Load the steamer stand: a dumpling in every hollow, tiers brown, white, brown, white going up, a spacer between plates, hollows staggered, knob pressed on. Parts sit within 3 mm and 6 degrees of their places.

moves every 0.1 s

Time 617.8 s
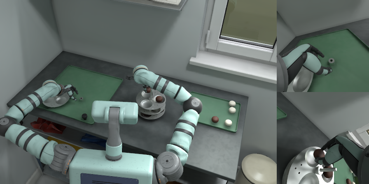C543 R510753528500600500549500587016t513519604i513557605m506537553e561730471 L406775536548588501502500400027t513488604i512433606m505464562e347739448

R499507498t500505499
R500509499
R500509499i501495499m500500501
R500507498
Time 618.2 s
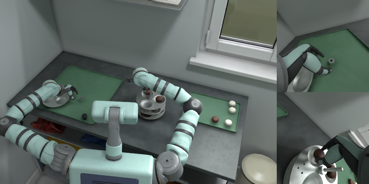C543 R509757528500600500549500587016t513518604i512557605m506537554e561732471 L406775536548588501502500400027t513488604i512433606m505464562e347739448

R501504498t500505500
Rm500500501
hold
hold
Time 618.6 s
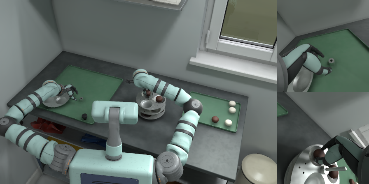C543 R509759528500600500549500587017t513518605i513557605m506537555e561733471 L406775536548588501502500400027t513488604i512433606m505464562e347739448

R500499499t500504499i501496499
Rt500501500i500499500
R501498498t500499500i500501500
R501496498t500499500i500501500
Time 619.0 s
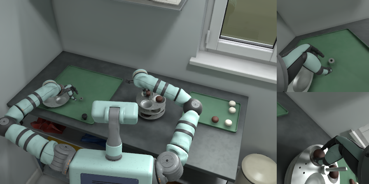C543 R509759528500600500549500587018t513517605i513558605m506537555e561733471 L406775536548588501502500400027t513488604i512433606m505464562e347739448

R501490499t500498500i500502500
R501484500t500497500i500503500
R502479504t500494500i500508500m500499503
R505478509500499500500t500489500i500512500m500499505
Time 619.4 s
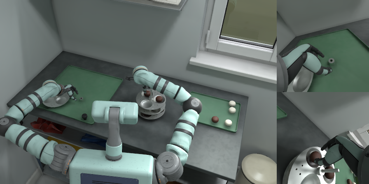C543 R509753529500600500549500587023t513514605i513562605m506537556e560729471 L406775536548588501502500400027t513488604i512433606m505464562e347739448

R520485510499498498500t500492500i500510500m500500505
R537493508499497497500m500500504
R547501499499497497500e527517491
R550506488499497496500
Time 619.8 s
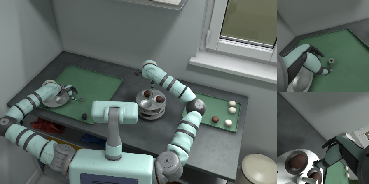C543 R523750533504600498546500589035t513506605i513572605m506536561e566732468 L406775536548588501502500400027t513488604i512433606m505464562e347739448

R548507482499496496500m500500501
R546507479499496496500
R546508478498497496500
R546508478498497496500
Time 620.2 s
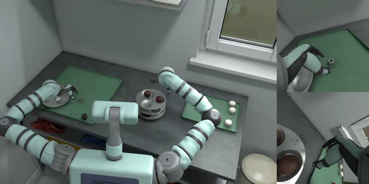C543 R544754525510599497540498592036t513506605i513572605m506536562e583737457 L406774536548588501502500400027t513488604i512433606m505464562e347739448

R546509478498496496500
R546509478497497496500e525512469
R546509478497497496500
R546508478498496495500
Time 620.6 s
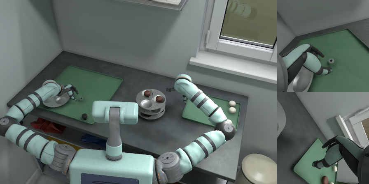C543 R565759516516599495535499594036t513506605i513572605m506536562e596741442 L406774536548588501502500400027t513488604i512433606m505464562e347739448

R546508478498496496500
R545509478498497496500
R545509479498497496500
R545509479498497496500
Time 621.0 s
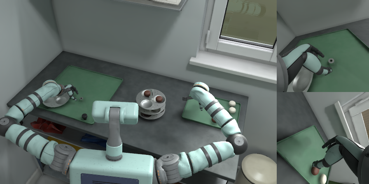C543 R586763507522597494530499596036t513506605i513572605m506536562e603739422 L406775536548588501502500400027t513488604i512433606m505464562e347739448

R541513480499497496500
R535517482499497496500
R523518488499497497500
R511517494499498499500
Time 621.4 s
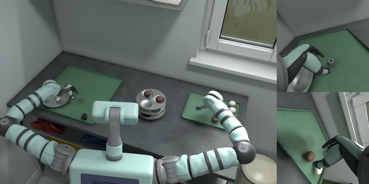C543 R601770500528596493525499597036t513506605i513572605m506536562e603731408 L406774536548588501502500400027t513488604i512433606m505464562e347739448

R504510497
R500502499
hold
hold
hold
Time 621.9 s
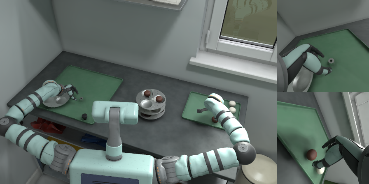C543 R602773499528596493524500597036t513506605i513572605m506536562e603731407 L406775536548588501502500400027t513488604i512433606m505464562e347739448

hold
hold
hold
R499499499
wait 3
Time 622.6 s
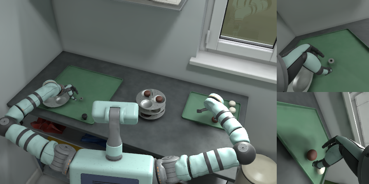C543 R602774500528596493524500597036t513506605i513572605m506536562e603731407 L406775536548588501502500400027t513488604i512433606m505464562e347739448

R500504499500500499500t500504500i500495500
R499510499
R499513499t500504500i500495500
R500513499t500503500i500495500
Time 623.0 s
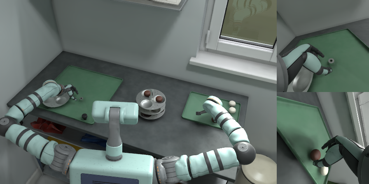C543 R602779500529595493524500597029t513510605i513567605m506536562e603732408 L406775536548588501502500400027t513488604i512433606m505464562e347739448

R500510499t500504500i500495500
R500507499i500495500
Rt500504500i500495500
Rt500504500i500495500
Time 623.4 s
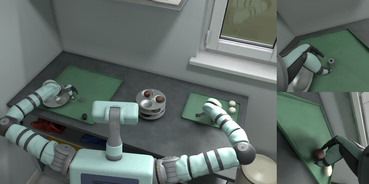C543 R602782500529595493524500597022t513513605i513561605m506536562e603732408 L406775536548588501502500400027t513488604i512433606m505464562e347739448

Rt500504500i500495500
Rt500502499i500497499
Rt500506499i501494499m500500499
Rt500509498i501492498m500500497
Rt500509499
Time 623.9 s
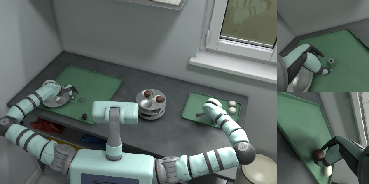C543 R602782500529595493524500597020t513515604i513559605m506536561e603732408 L406775536548588501502500400027t513488604i512433606m505464562e347739448

Rt501510499i501491498m500500497
R500497499m500500497
R499493499
R498482499m500500497
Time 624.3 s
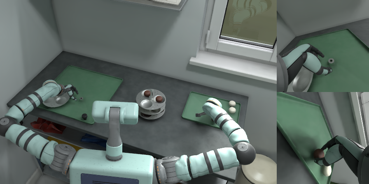C543 R602781500529595493524500597018t513517604i513558605m506536557e603732408 L406775536548588501502500400027t513488604i512433606m505464562e347739448

R495471499
R485464499500498500500
R473462499500495500500m500500498
R461470499500492500500
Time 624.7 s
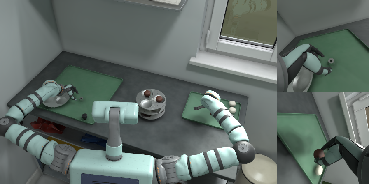C543 R595766500529595494521500598017t513517605i513557605m506537555e603732409 L406774536548588501502500400027t513488604i512433606m505464562e347739448

R452480500500490500500
R447486501500489500500m500501499
R447488500500488501500t500509498i501491498
R446489500500488501500
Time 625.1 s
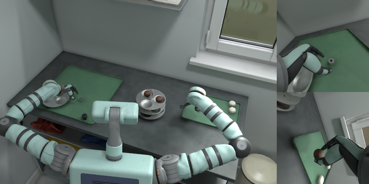C543 R573760500530595499504500600017t513517604i513557605m506537553e603737420 L406775536548588501502500400027t513488604i512433606m505464562e347739448

R446490500500488500500
R447490500500488500500
R447489500500488501500
R446489500500488501500
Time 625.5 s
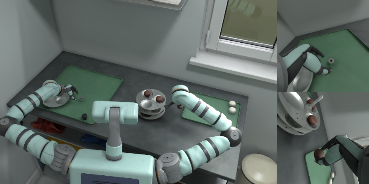C543 R549756500530595504486500599016t513518604i513557605m506537553e598739437 L406775536548588501502500400027t513488604i512433606m505464562e347739448

R447489500500488500500
R447489500500489501500
R447489500500489501500
R448489500500488501500
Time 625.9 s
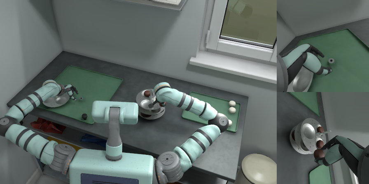C543 R525751500529595509469500595016t513518604i513557605m506537553e586735453 L406775536548588501502500400027t513488604i512433606m505464562e347739448

R449490501500488501500
R458496508500489501500e469507530
R469503515500490501500
R489508517500492501500
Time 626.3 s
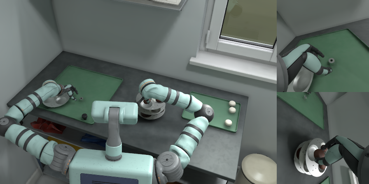C543 R506750504527595513454501589016t513518604i513557605m506537553e573736465 L406775536548588501502500400027t513488604i512433606m505464562e347739448

R505509515501494501500
R508506508
hold
hold
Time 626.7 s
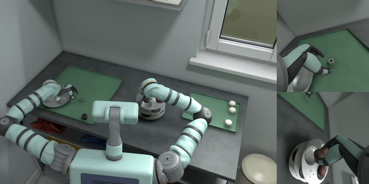C543 R507753509525596515449500586016t513518604i513557605m506537553e573742466 L406774536548588501502500400027t513488604i512433606m505464562e347739448

hold
hold
hold
hold
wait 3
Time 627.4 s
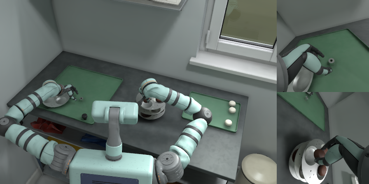C543 R507753509525596515449500586016t513518604i513557605m506537553e573742466 L406775536548588501502500400027t513488604i512433606m505464562e347739448

R501498498
hold
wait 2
R500503498t501507499i501493499
R500508498500499500500t501506499
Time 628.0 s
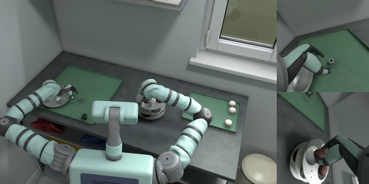C543 R507754508525596515449500586016t513518604i513557605m506537553e574742466 L406775536548588501502500400027t513488604i512433606m505464562e347739448

R500510498i501494499
R501509498500500500500t500505499m500500501
R501507499
R500504499
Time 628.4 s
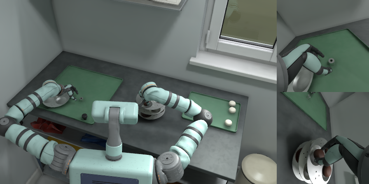C543 R507759508525596515449500586017t513517604i513557605m506537554e574745466 L406775536548588501502500400027t513488604i512433606m505464562e347739448

Rm500500501
hold
hold
R501499499t500503500i500497500 L507503502t500495500i500505500
R501500499t500501500i500499500 L512508505
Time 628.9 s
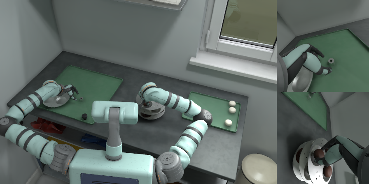C543 R507759508525596515448500586018t513517604i513557606m506537555e574746466 L407775537548588501502500400025t513487604i512434606m505464562e347740449

R501499499t500499500i500501500 L513513506500500500500t500495500i500506500
R501496499t500498500i500502500 L511515505t500496500i500506500
R501489498t500498500i500502500 L507512502t500496500i500506500
R500483497t500497500i500503500 L503508500500500500500i500506500
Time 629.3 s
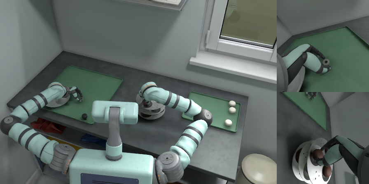C543 R507758508525596515448500586020t513515604i513559606m506537555e574744466 L411782539548588501502500400016t513481604i513441606m505464562e349744453

R499479493t500492500i500510500m500499503 L501504499t499496500i500506500
R500479487t500490500i500513500m500500505e499486498 Lt500496500i501507500
R514485480499502503500t500493500m500500505e513493488 Lt500496500i501507500
R532493477498504506500t500497500i500505499m500500504e530503475 Lt500499500i500503499
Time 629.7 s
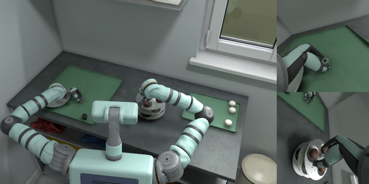C543 R509750503524596515450499586035t513506604i513571606m506537559e577738463 L411783540548588501502500400010t513479605i513447606m505464562e349744454

R545502481498505507500m500500503e537513467 Lt500495499i500506498m500500499
R551508488497505507500 Lt501490497i501509496m500500497
R552510494497505507500 Lt501488497i502510496
R552509496497505507500 Lt501488497i502511497m500500497
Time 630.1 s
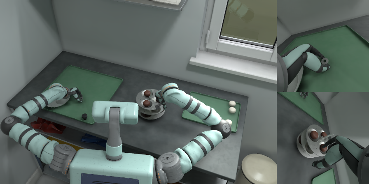C543 R529753498514599510456497590036t513506604i513573605m506537562e594745446 L412783540548588501502500400009t513478604i513449605m505463560e349745454

R552510495497505507500e525516455 L500496498m500500497
R553510495497505507500e520513455 L500493498t501492498i501507498
R553511496497505506500e515512459 L502484498t500495499i500505498m500500497
R552511496498505506500e511510462 L506475498
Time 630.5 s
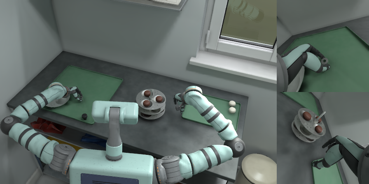C543 R552758497503600505463497593036t513506604i513573605m506537562e604750425 L412780539548588501502500400009t513478604i513449605m505463557e349743454

R552512496497505507500e508515469 L518471495
R553511496497505507500e505523479 L531470492t501495499
R553512496497506507500e502526487 L540475490t501494499m500500501e513497521
R552512496497506506500e501522491 L545479488t501493498i501507498m500499500
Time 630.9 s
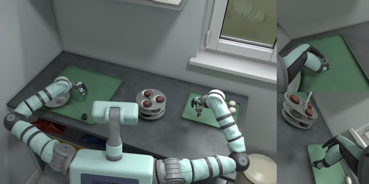C543 R575763496492600501470497595036t513506604i513573605m506537562e606759414 L424769537548588501502500400009t513478604i513448605m505463555e352742459

R551511495497505506500e500517494 L546481487t501492498i501508498m500499499
R551512496497505507500e499515497 L546482487t501491498i502509498
R551511496497505507500e499509500 L546480488t501490498i502510497m500500498
R551512495497505506500e499506504 L546481487t501489497i502511496
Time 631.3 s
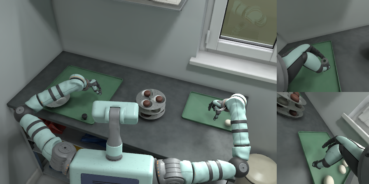C543 R597768495481598498478498597036t513506604i513573605m506537562e606764412 L445761532548588501502500400009t513477604i514449606m505462554e362740470

R548512496497505506500 L546481488
R543510497497505506500 L546481488
R534508497498503504500 L545481488
R523505497499502502500 L544481487
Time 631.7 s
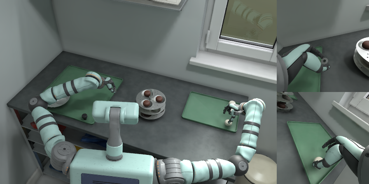C543 R616773494472596496484499599036t513506604i513573605m506537562e606764414 L466753527548588500502500400008t513477604i514449605m505463553e377735481

R510502498 L544481487
L545481488
R499499499 L545481488
L544481487
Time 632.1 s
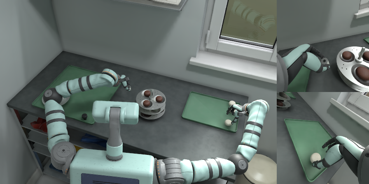C543 R620774494471596496485500599036t513506604i513573605m506537562e606763415 L487745523547588500502499400008t513477604i514449605m505463553e395728487

L542482488
L537484489
L529487491
L519490494
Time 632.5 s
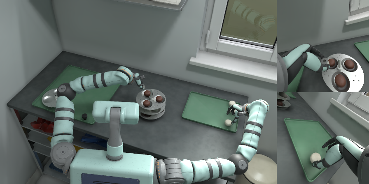C543 R620774494471596496485500599036t513506604i513573605m506537562e606763415 L504739518547588500502499400008t513477604i514449605m505463553e411722488

L509494497
Lt502490498i501509498
L499498498t501494499i500505499
Lt501495499i500505499m500500501
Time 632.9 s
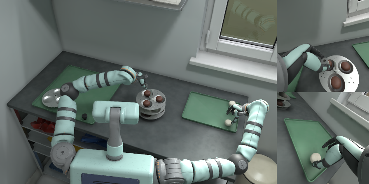C543 R619774494471596496485500599036t513506604i513573605m506537562e606763415 L506738518548588500502499400009t513477604i513448606m505463553e414721487

Lm500500502
hold
Lm500500502
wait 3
R498498499 L498498499
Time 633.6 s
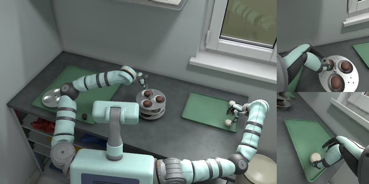C543 R620774494471596496485500599036t513506604i513573605m506537562e606764415 L506738518548588500502500400009t514477604i513448606m506463556e414721487

R497497499 L497498500
hold
hold
hold
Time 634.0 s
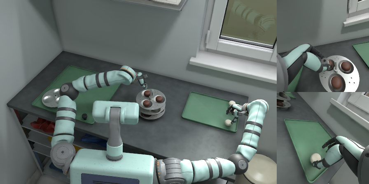C543 R619773494471596496485500599036t513506604i513573605m506537562e606763415 L506738518548588500502500400009t514477604i513448606m506463556e414721487

L510498498
L520499498
L518502499
L511505499t500495499
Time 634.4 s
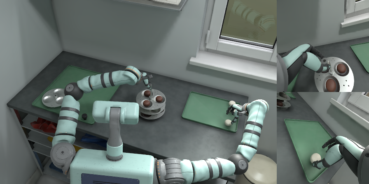C543 R619774494471596496485500599036t513506604i513573605m506537562e606763415 L513738518548588500501499400009t514477604i513448606m506463556e420721487

L503506499
L499506499
L498506499
L499506498
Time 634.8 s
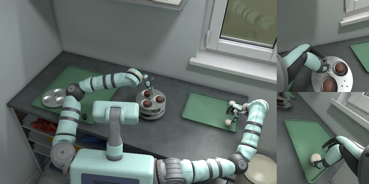C543 R619773494471596496485500599036t513506604i513573605m506537562e606763415 L514742518548588500502500400009t513477604i513448606m506463556e421723488

L499510498
L499514499
L498519499
L498522499
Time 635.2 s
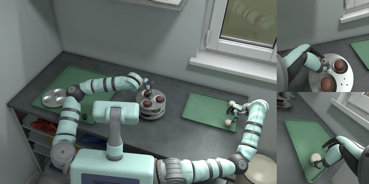C543 R619774494471596496485500599036t513506604i513573605m506537562e606763415 L514749518548588501502500400009t513477604i513448606m506463556e420726489

L498518499
L499510499
L498504499
hold
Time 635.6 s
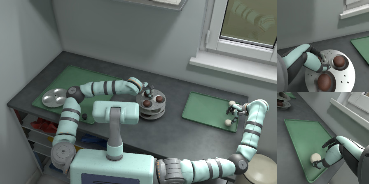C543 R619773494471596496485500599036t513506604i513573605m506537562e606763415 L514755518548588500502500400009t514478604i513448606m506463556e419730490

hold
L499499499t499496499
L499500499t500499500i500502500
L499498499t500501500i500499500
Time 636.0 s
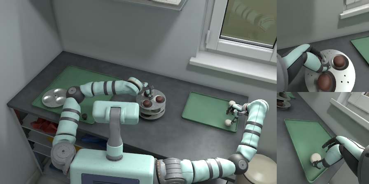C543 R619773494471596496485500599036t513506604i513573605m506537562e606763415 L514755518548588500502500400010t514478604i513448606m506463556e419730490

L498496499t500501500i500498500
L497494499t500502500i500498500
L494492499t500502500i500497500
L485489499t500505500i500493500m500500501
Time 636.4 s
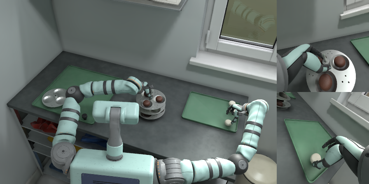C543 R619774494471596496485500599036t513506604i513573605m506537562e606763415 L513753518548588500502500400013t514480605i513445606m506463556e418729490

L476486499t500510500i500488499m500500502
L465487501
L455491504t499504500m500500504
L450498506500499500500m500501504
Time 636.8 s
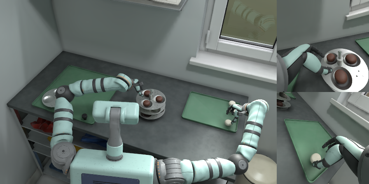C543 R619773494471596496485500599036t513506604i513573605m506537562e606763415 L498749519548588501502500400027t513489605i513434605m506463559e404728489

L448504507
L448508508m500500502
L448508508500499500500
L447508508
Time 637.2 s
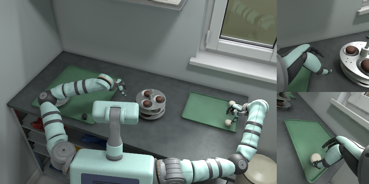C543 R619774494471596496485500599036t513506604i513573605m506537562e606763415 L476752522549587502503501400027t513488605i513433605m505463562e383732484

L447508508499499501500
L448508508499498501500
L448508509
L448508509
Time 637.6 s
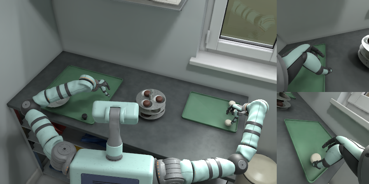C543 R619773494471596496485500599036t513506604i513573605m506537562e606763415 L453756526548588503505500400027t513488605i513433605m505463562e365736473

L448508508500499500500
L449508508
L448508508500499500500
L448508509
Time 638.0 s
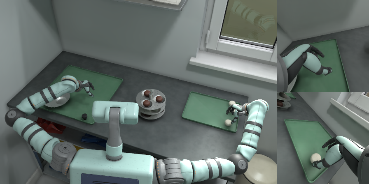C543 R619773494471596496485500599036t513506604i513573605m506537562e606763415 L430761530548587503506500400027t513488605i513433605m505463562e353737458

L448507509500499501500
R499499499 L448508508500498501500
L449508508
L449508508500499500500
